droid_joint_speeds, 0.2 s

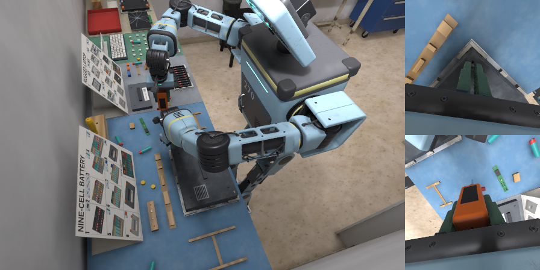R joints 112 44 -102 110 -85 84 -15, 431 -199 246, 0 -1 -100, 98 -18 0, 42. L joints 99 1 -115 82 92 -65 20, 423 -45 87, 0 -1 -100, -87 -49 0, 8. Torso joints 503. Base. Camera 514 550 988, -21 -55 -81, -95 30 5

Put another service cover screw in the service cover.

[0.00, 0.00, 0.00, 0.00, 0.00, 0.00, 0.00, 0.73, -0.02, -0.02, -0.02, -0.03, -0.01, 0.00, 0.00, 1.00, 0.000, 0.000, 0.000, 0.00]
